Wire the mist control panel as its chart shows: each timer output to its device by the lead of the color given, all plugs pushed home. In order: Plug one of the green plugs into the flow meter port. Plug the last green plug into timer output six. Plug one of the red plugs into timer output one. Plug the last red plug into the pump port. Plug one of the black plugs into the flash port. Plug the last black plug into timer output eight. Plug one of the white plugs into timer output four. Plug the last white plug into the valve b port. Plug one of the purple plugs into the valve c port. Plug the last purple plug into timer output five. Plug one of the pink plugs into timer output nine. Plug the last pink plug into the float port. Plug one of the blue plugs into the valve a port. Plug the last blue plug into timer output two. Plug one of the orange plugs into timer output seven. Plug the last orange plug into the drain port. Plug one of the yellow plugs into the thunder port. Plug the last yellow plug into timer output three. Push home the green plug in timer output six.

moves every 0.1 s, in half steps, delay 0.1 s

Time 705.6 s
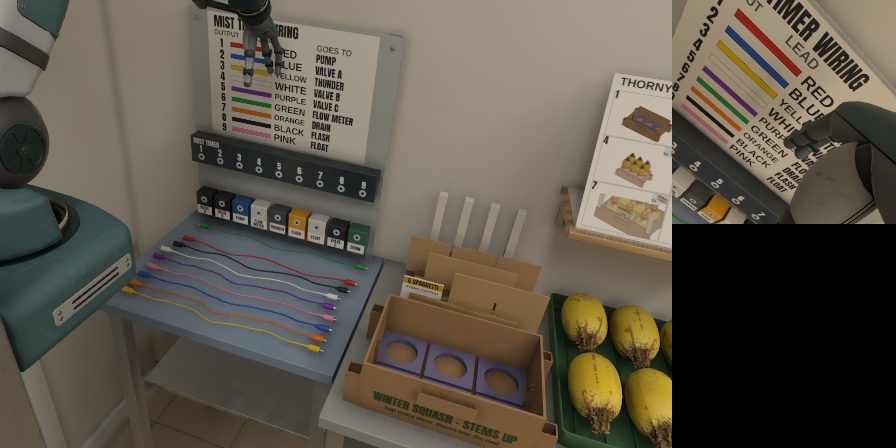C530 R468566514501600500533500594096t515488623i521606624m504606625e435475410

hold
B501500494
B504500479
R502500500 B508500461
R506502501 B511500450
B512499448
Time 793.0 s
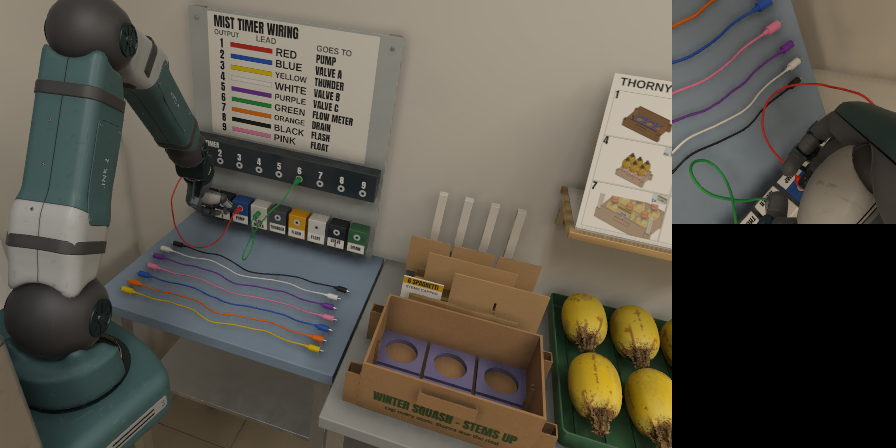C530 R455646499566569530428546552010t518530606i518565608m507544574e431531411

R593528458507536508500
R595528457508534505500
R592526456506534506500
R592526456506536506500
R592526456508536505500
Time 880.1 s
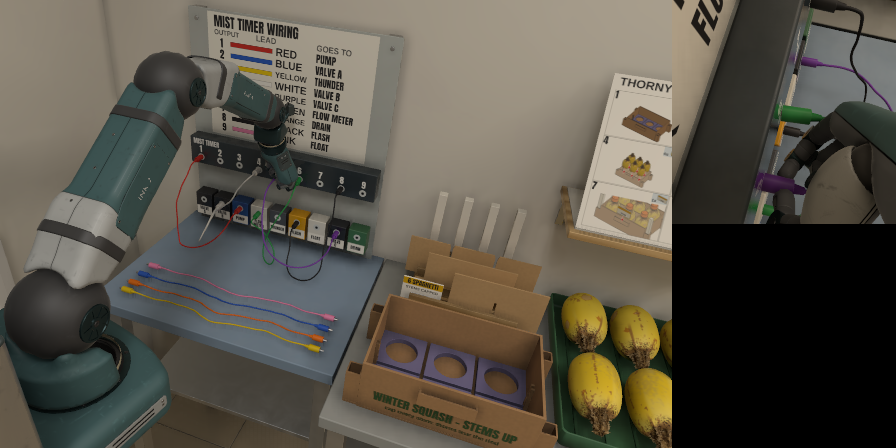C530 R475638536465567565564568464001t514535606i519556608m506546563e446551432

Rt504497500i500505499m500499506
Rt503496501i499506500m500499508
Rt503496501i499506500
hold
Rt500500499m500501502
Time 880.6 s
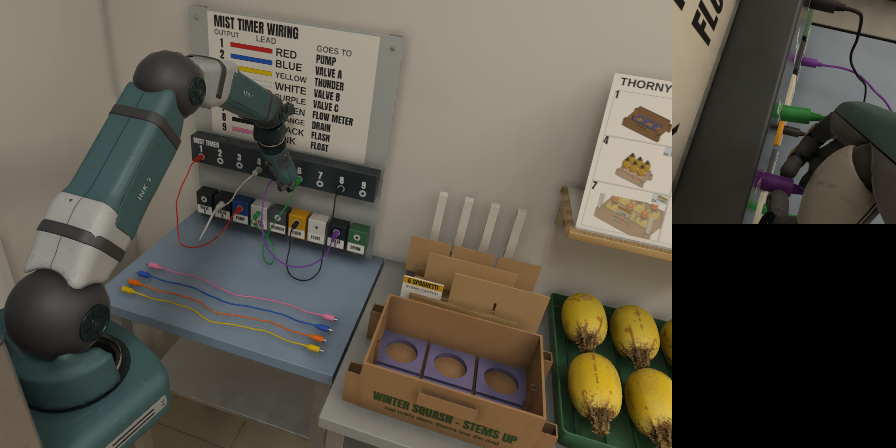C530 R475637536465567565564568464007t518531607i518563608m506543573e446551432

R499500496i500502500
R494500483
R490498467
R495488457500502500500
R499476451i500499500
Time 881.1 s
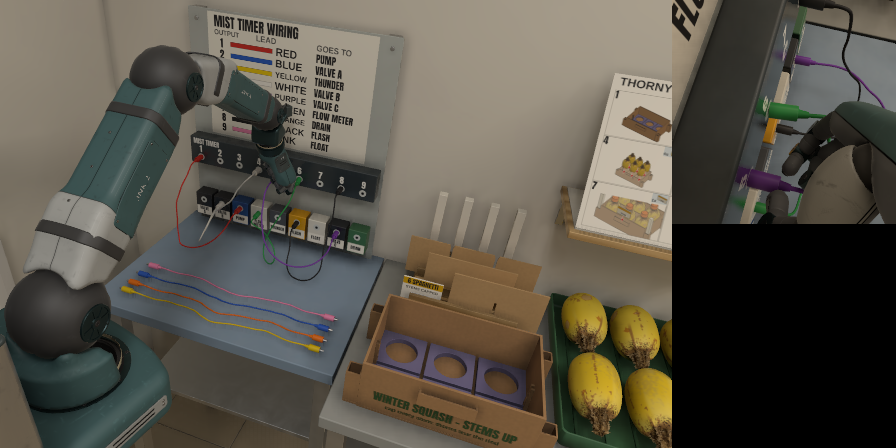C530 R473637531465567565564568464009t518531606i518565608m506544574e444546428

R494462443499494496500i500498500
R485452435500484494500
R472452429501476491500
R459462430500470489500t500498500i500501500
R447490443500466487500
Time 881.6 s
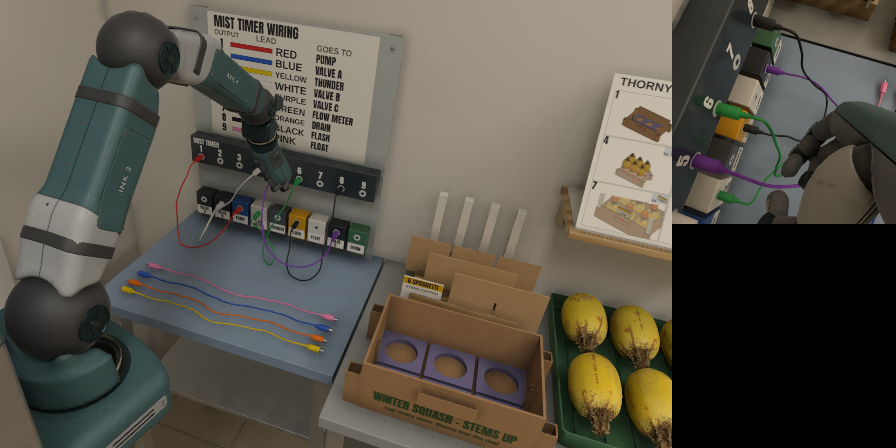C530 R469626514461569561572564474008t518531606i518563608m506544574e439532411

R438520459500464489500
R432542472500464489500
R430554479500464489500
R430558483502464489500
R428556484502464489500
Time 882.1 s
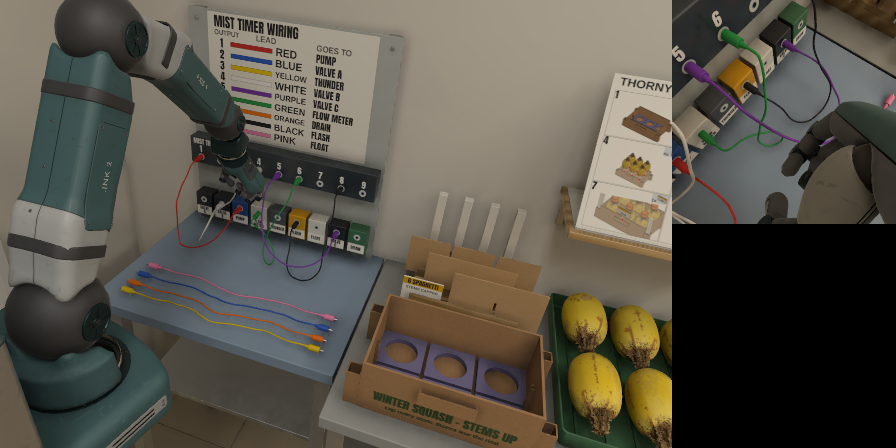C530 R451635504450573547583556501010t518529606i518564608m506544574e434529407

R428556484502464489500
R430554483502464489500
R430554483503464490500
R430554483503466490500
R431554485503466490500
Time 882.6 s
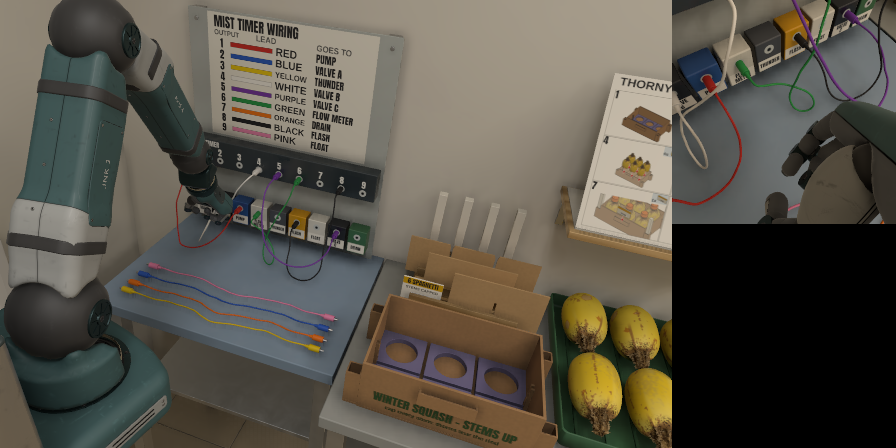C530 R432650498445578530583547531010t518529606i518564608m506544574e429532413

R430554483503464490500
R432552482505464490500
R432550482505464490500
R432550484505464490500
R436552487505466490500
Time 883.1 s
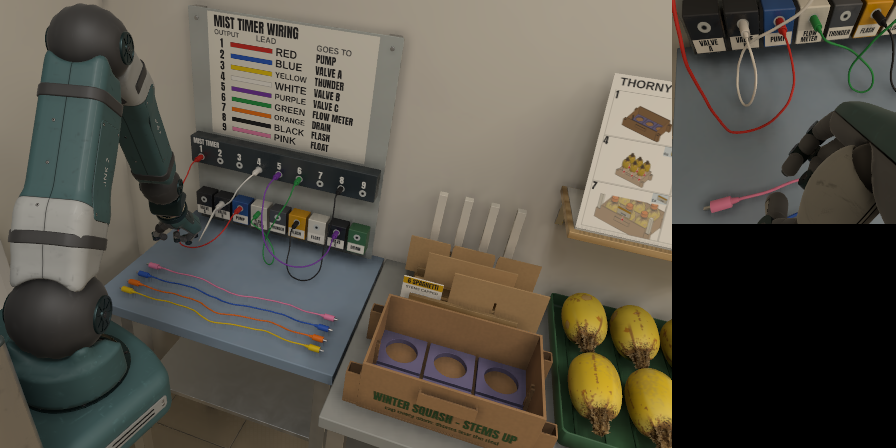C530 R416664494445582515573538557010t518529606i518564608m506544574e425536420

R445552496505466490500
R456550508506466487500
R473546520506470487500
R488542532508474486500
R498532530507480489500
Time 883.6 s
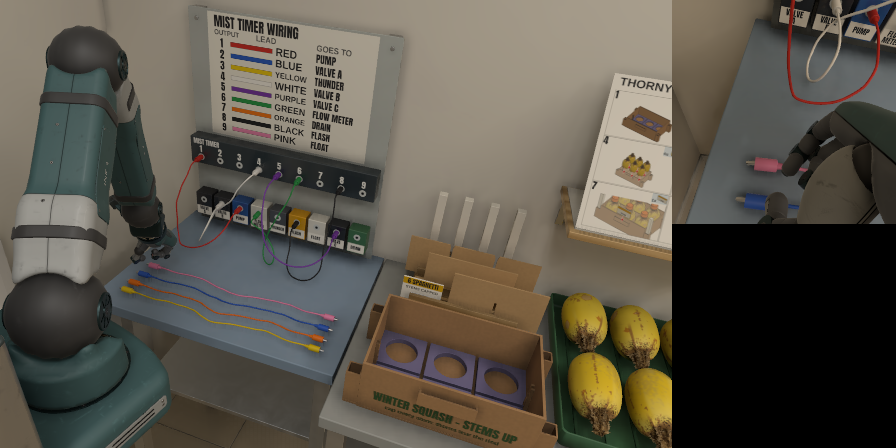C530 R403679495454589502553526581010t518529606i518564608m506544574e418548432

R504520524504488492500
R504508511502494495500
R503502503
hold
hold
